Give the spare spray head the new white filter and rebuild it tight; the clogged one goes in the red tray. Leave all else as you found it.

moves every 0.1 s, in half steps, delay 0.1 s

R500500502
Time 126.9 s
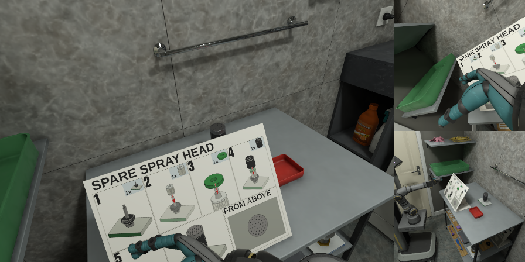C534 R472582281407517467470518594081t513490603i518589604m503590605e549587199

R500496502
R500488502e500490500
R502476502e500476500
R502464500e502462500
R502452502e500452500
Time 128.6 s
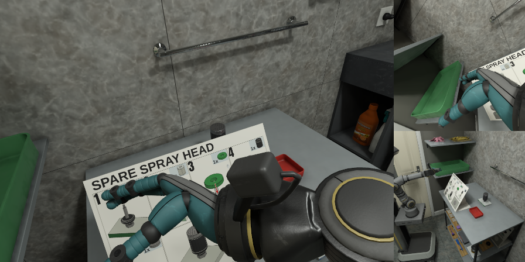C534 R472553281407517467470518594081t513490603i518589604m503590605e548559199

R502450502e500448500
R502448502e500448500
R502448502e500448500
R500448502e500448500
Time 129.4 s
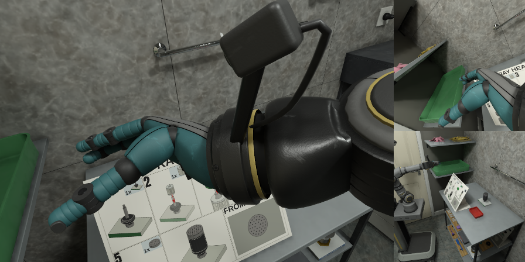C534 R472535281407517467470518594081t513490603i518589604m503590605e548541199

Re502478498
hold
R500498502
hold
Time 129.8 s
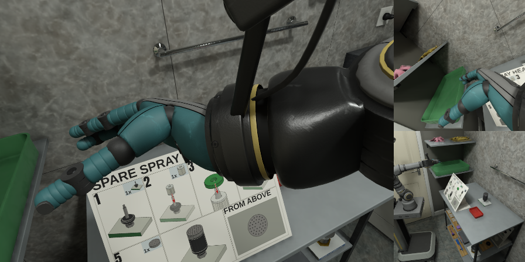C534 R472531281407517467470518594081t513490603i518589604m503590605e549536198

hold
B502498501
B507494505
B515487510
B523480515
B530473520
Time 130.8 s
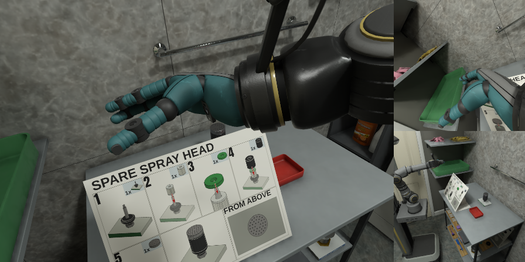C534 R479531294410517460463518591081t513490603i518589604m503590605e562536219

B554454535
B555453536
B554453535
B553455534
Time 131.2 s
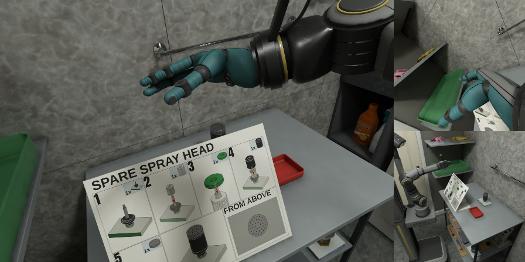C534 R486531312415517451454518587081t513490603i518589604m503590605e576536245

B549458532
B545461529
B539466526
B533471522
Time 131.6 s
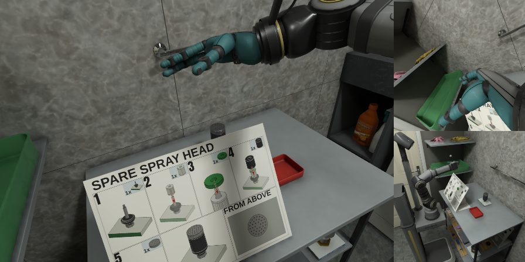C534 R491531330420517443446518582081t513490603i518589604m503590605e586536271

B525478517
B517484511
B509492506
hold
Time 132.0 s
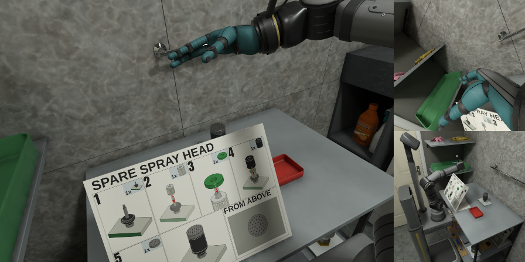C534 R493531340423517439442518579081t513490603i518589604m503590605e591536285

hold
hold
hold
hold
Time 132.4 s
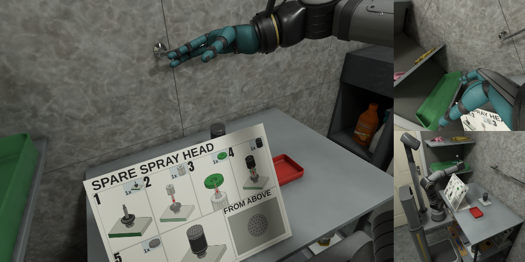C534 R492531340423517439442518579081t513490603i518589604m503590605e591536286

hold
R500498502
R500488502e500488500
R500472502e500472500
R502452502e500456500
R502440502e498448500
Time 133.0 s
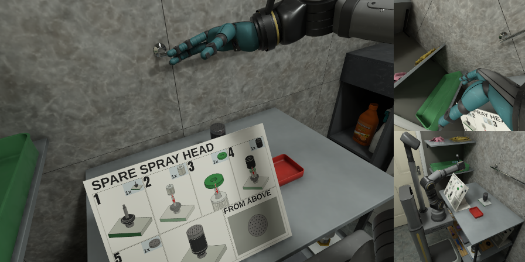C534 R492529340423517439442518579081t513490603i518589604m503590605e591534286

R502438502e498446500
R500440502e498446500
R500450502e502448500
R500468502e504456501
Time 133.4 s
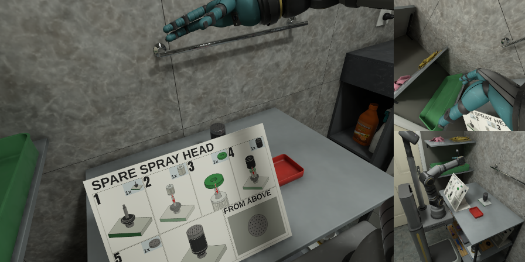C534 R492519340423517439442518579081t513490603i518589604m503590605e591525286

hold
hold
hold
hold
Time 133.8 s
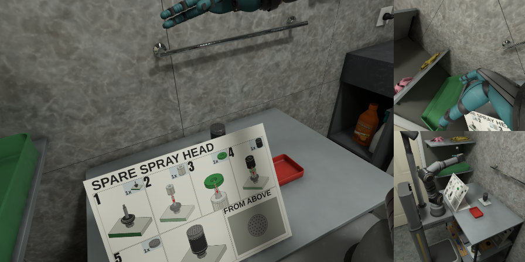C534 R492515340423517439442518579081t513490603i518589604m503590605e591519286

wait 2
R499506506499502496500
R493524513496504487500
R485548524493510474500
R477578536489516461500
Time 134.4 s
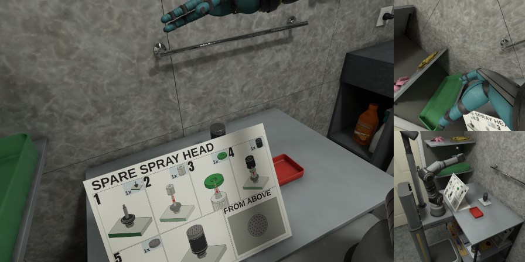C534 R492517341423520440443522580081t513490603i518589604m503590605e591519286

R476604550486524446500
R481628566486532436500e442488526
R490644582485542428500e434488534
R504656596488550422500
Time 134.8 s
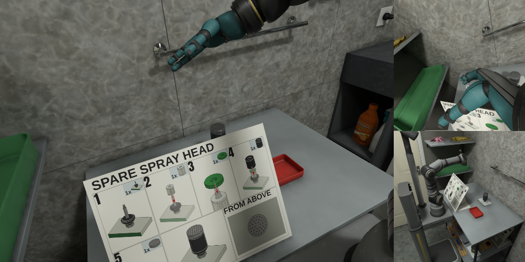C534 R488537350424540449466543584081t513490603i518589604m503590605e583517289

R521658612495558420500
R538656621503564421500
R549646627512566425500
R556630631521566433500
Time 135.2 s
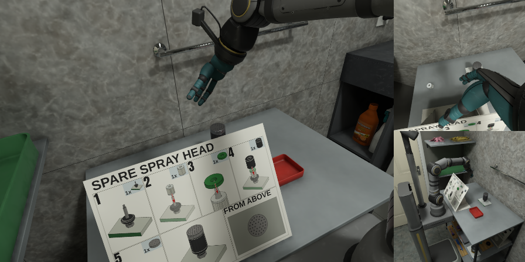C534 R492565369437572471519551584081t513490603i518589604m503590605e569516296

R558612631530562441500e424524565
R553596626536554448500e432528566
R547580619542546459500e440532568
R534566608543536467500e449534564
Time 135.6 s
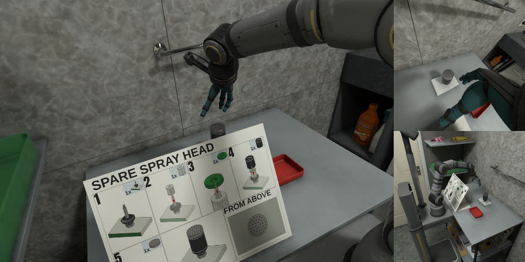C534 R503585392462592503561523576081t513490603i518589604m503590605e556520308

R525556594541528477500e457536557
R515546580538518485500e466534550
R508536565532512490500e474530540
R505528548525508495500e482524531
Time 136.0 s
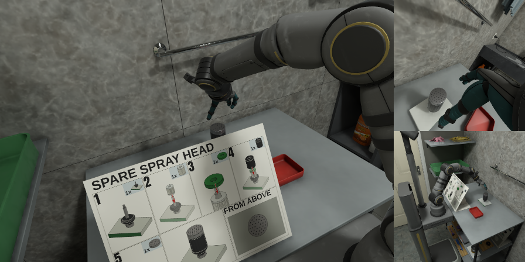C534 R508595409477593530574497567081t513490603i518589604m503590605e548525318

R502518531517504497500
hold
R501502506
hold
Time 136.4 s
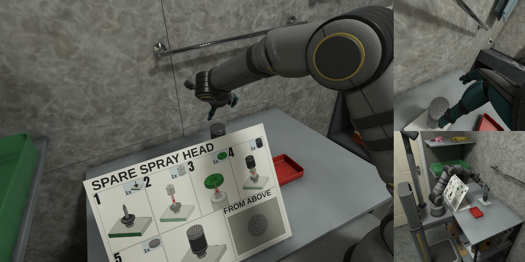C534 R508598415480590539576489565081t513490603i518589604m503590605e546529322

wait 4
R504498503
hold
hold
hold
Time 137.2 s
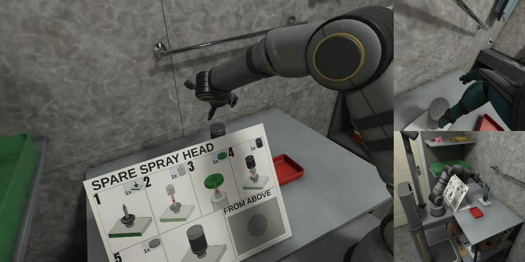C534 R508598415480590539576489565081t513490603i518589604m503590605e546529322

R500502502
R497508506493500497500t500505501i500495501m500495500
R494518511485500491500
R488530520474500485500i500495501m500495500
R485540526467500481500t500506500i500495500m500495500
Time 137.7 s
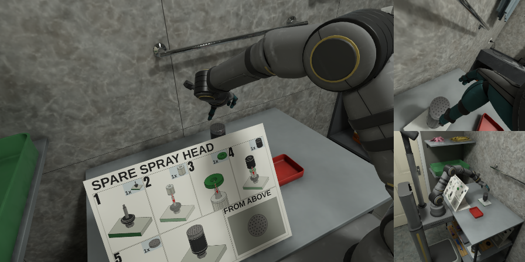C534 R508599415482592536575490565080t513493604i518585605m503586605e545530324

R485548526461500480500m500495500
R485552524459500480500t500506501i500497500m500498500
R491552517463500481500t500519501i500488501m500493500
R494550511468498484500t499500500i500499500m500499500
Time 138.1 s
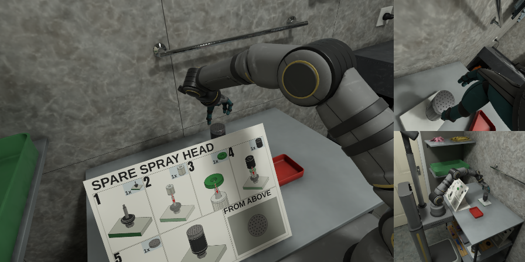C534 R505607419493599515575495566069t513499604i518580605m504581605e540542334

R499546506480500490500t500496499i500502499
R499538504491500496500t500491499i500506499
R502526502
R502512500
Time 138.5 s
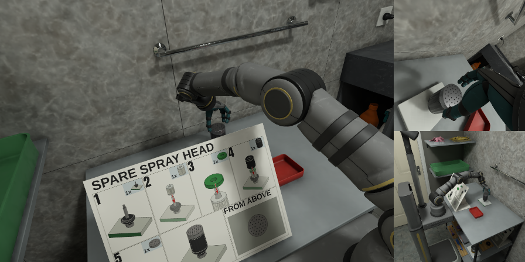C534 R505615420500600500574500567066t512501605i518579605m504580605e536554341

R502504500
hold
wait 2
R500498500t500505500i500494500m500494500
R498498498t500511500i500488500m500489500
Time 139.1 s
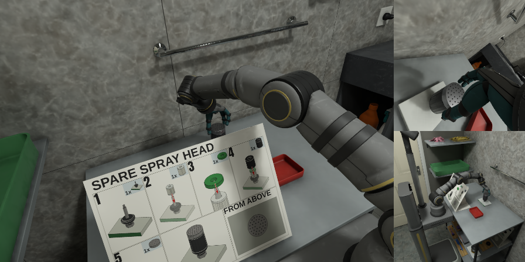C534 R505617420500600500574500567068t512499605i518580605m504580605e536554341

Rt500512500m500488500
Rt500511500m500497500
Rt502523497i499485499m500494499
R500498500500496500500t503538489i499475495m500488497
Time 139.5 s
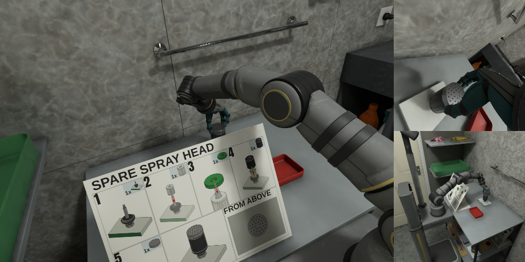C534 R505617420500600500574500567051t513508605i518571605m504571605e536554341

R502498500500488500500t503540487i499471494m500486497
R502496500500474500500t503541485i499468492m500482496
R502494498500456502500t502537487i500471493
R502494498500436502500t501532491i500476495m501487498
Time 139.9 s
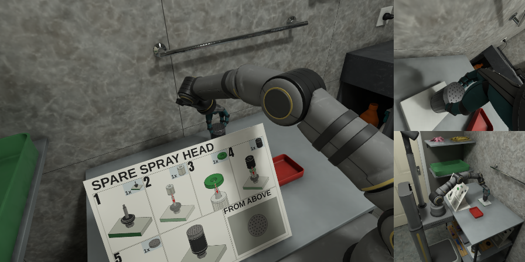C534 R504618420501600500570499571046t514512605i517570605m503571605e536552340

R504494499500408502500t500524494i500482497m501490498
R504496499500384500500t499517497i500487498m501493499e580430487
R504496499500370500500t499513498i500491499m500495499
R503498496498364500500t499510499i500493500m500496500
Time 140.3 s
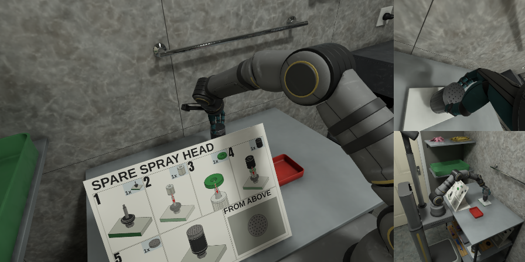C534 R504618420500600500528500596047t513510605i518569605m503570605e545541337

R503500496498362502500t499507500i500495500m500497500
R502500498498362502500t499508500i500493500m500495500
R504496501500362502500t500514498i500488499m501492499
R506494503499364504500t501523495i499483497m501489498
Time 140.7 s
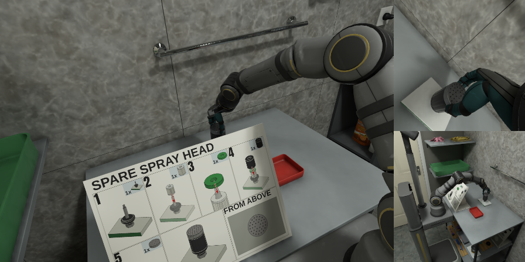C534 R504618419502600499449502586048t512510605i518570605m503571605e565540343

R505492505499362504500t503531492i499478496m501487498
R505492505497366506500i499480497m500488498
R505492505497386504500t501528494i499483497m500490498
R504494503497412504500t499524495i499485497m500492498
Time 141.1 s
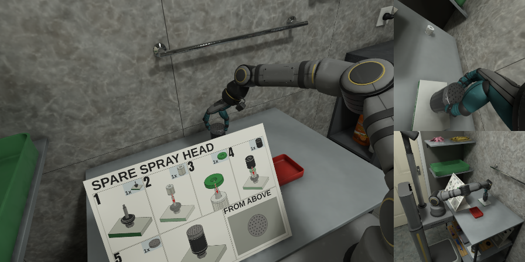C534 R505618420502600501402502521046t514510605i518568605m504569605e577561355

R504496499498448502500t498518497i499488498m500494499
R504496499498474502500t497513498i500491499m500495499
Rt497510499i500494500m500497500
Rt496508499i500495499
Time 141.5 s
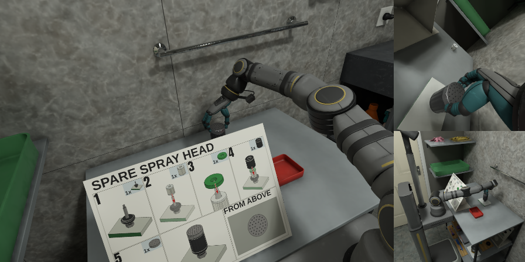C534 R505618420500600501402501481047t514510605i518569605m504570605e564572357

Rt496510499i499493499m500496499
Rt497516498i499489499m500494499
Rt497523496i499484498m500491498
Rt498519498i499487499m500493499
Rt499506500i500496500m500498500
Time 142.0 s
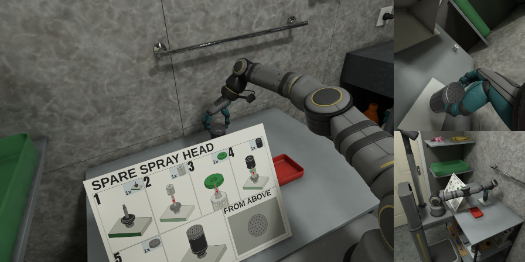C534 R505618420500600500402500480047t514510605i518569605m504570606e563572357

R502494500500502500500t500499500i500501500m500501500
Rt500498500i500502500m500502500
R502496500500506500500t500498500i500502500m500502500
R502498500498516502500t499498500i500502500m500503500
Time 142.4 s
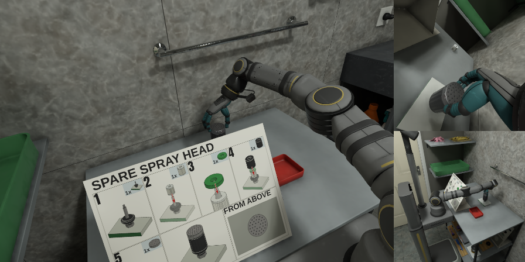C534 R505617420500600501402501481052t515507605i519572606m504572606e563572357

R502500500498534500500t499494500i500505500m500505500
R500498500498566500500i499507500e588452488
R500498498500598500500t499496500i499504500
R501500496500618502500
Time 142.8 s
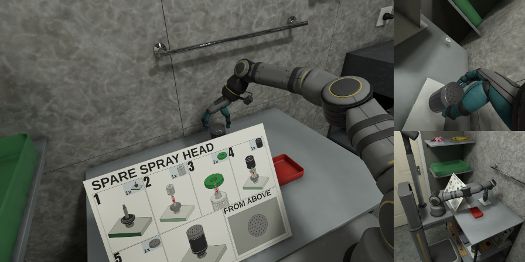C534 R505617420501600500400501506062t514502605i518577606m504576606e571568357

R499502494500624502500
R499504496500626502500t499500500
R500502498502626500500
R502496500502626500500
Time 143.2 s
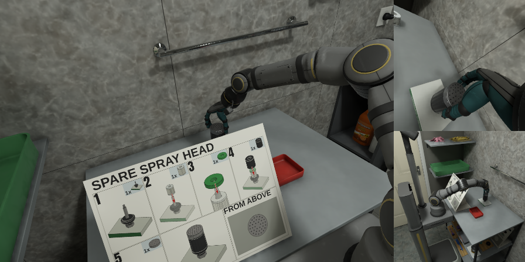C534 R504618419501600499430502572063t513501605i518577606m504577606e575548349

R501490504502626500500e372454437
R499488506504626501500e386490458
R499492506504626499500e400522481
R499494504503628496500
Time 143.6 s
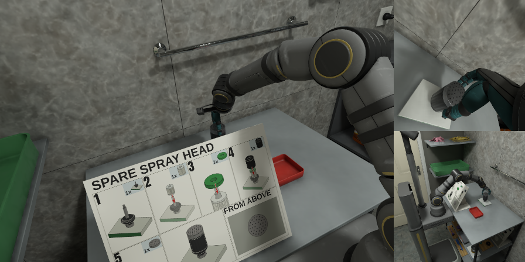C534 R505617419499600498498502600063t513501605i518577606m504577606e554537338

R498496502503624496500
R498498500501606496500
R498500498500582498500
R498500498500548498500
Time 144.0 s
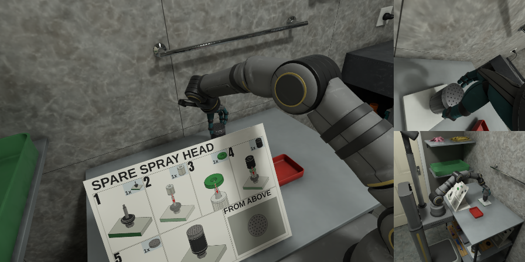C534 R505617420499600500563500578063t513501605i518577606m504577606e540547339

R500500498500522498500
hold
hold
hold
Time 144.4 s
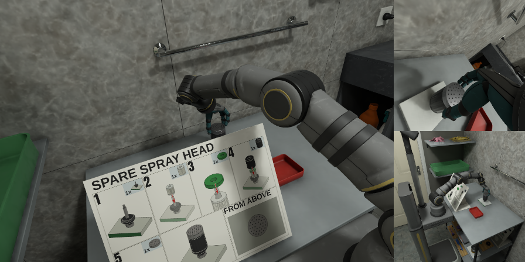C534 R504617420500600500574500567063t513501605i518577606m504577606e536554341

Rt500501500i500499500m500498500
R500500498t500507500i500493500m500495500
Rt500510500i500490500
Rm500495500
Rt500503500i500502500m500495500
R500498500500498502500t500499500i500501500m500500499
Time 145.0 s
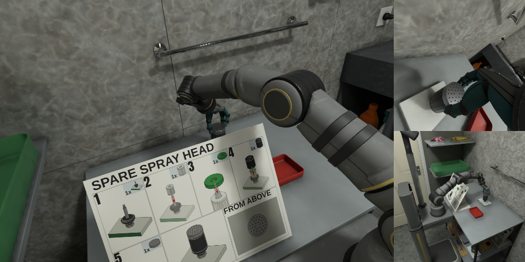C534 R505617420500600500574500568051t513508605i518572606m504573606e536554340

R502498500500486500500t501515498i499489499m500495499
R502498500500468500500t502532492i499477496m500489497
R502498498500434500500t504542485i499470493m500484496
R502496498500402500500i500472494m500485497
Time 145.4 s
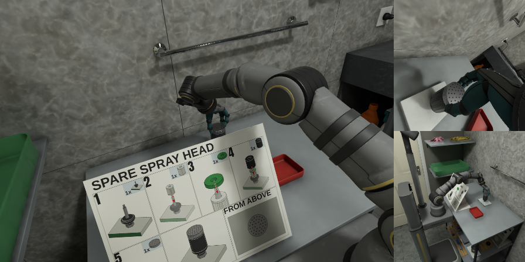C534 R504617420500600500569500573048t513511605i517571605m504571605e537551340

R504494499500382500500t503539487m501484497
R504494499500376500500t502532491i500477496m501487498e589440495
R502496498500374502500t501525494i499482497m501489498
R502498498500374502500t500517497i498488499m500492499
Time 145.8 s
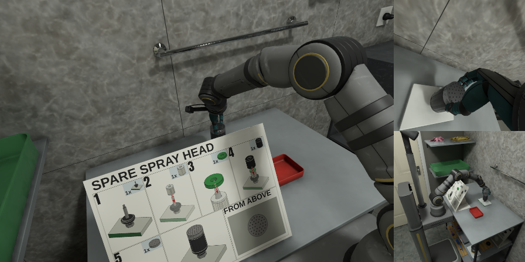C534 R505618419501600499512501599046t513512605i519569605m504570605e548539337

R502500498500372502500t500512498i498491499m500494499
R500498500500374502500t500509499i499493500m500495500
R502496500499374504500t501506500i500494500m501495500
R502494502499374504500t501508500i500493500m501494500
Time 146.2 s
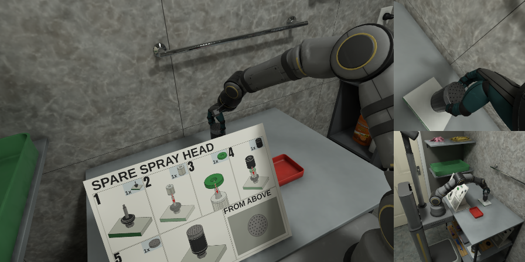C534 R505618419502600499441502580047t512511604i517570605m503571605e568541344

R504494503499372504500t502516498i500490499m501493499
R504494503499376504500t503526495i500485498m501491498
R504496501499394504500t504538489i499477495m501487497
R502496500499420504500t502537489
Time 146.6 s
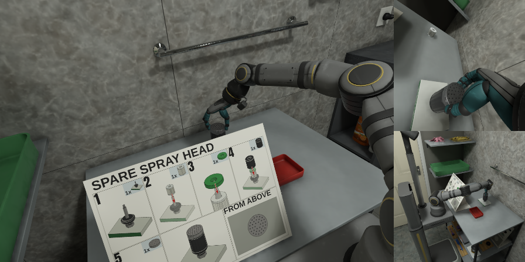C534 R505617420502600500402501518048t513509605i518569605m504569605e577562355

R500496498500452502500t501532491i499480496m500489497
Rt500527494i499483497m500491498
R500494498498492500500t499520497i499487499m500493499
Rt498515498i499491499m501495499
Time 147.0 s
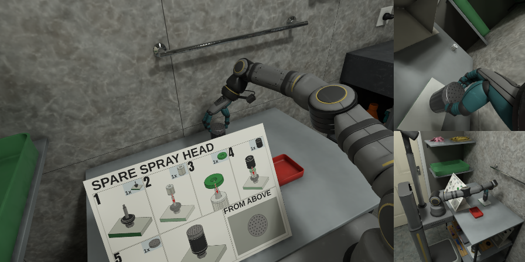C534 R505617420500600501402500481046t514510605i518569605m503569605e565572357

Rt498511499i500493500m501496500
Rt498509499i500495499m501497499
Rt499510499
Rt500517498i499490499m500494499
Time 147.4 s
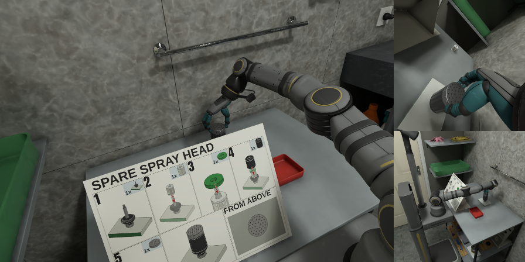C534 R505617420500600500402500480048t513509605i518570606m504570606e563572357

Rt501525495i499485498m500491498
R500494498t501530493i499481497m500489498
R500492498
Rt501526494i499484497m501490498
Rt501523495i499486498m501491498
